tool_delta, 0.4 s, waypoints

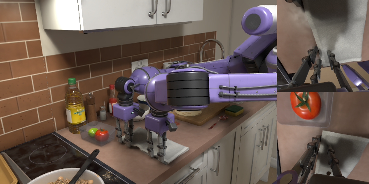R -69 533 990, -1 100 -1, 71 2 70, 30. L 65 533 865, -1 100 -1, 71 2 70, 30. Camera 562, -1 30 95, 100 4 0

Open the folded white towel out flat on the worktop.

R500506502501500500490 L499506501500500500490
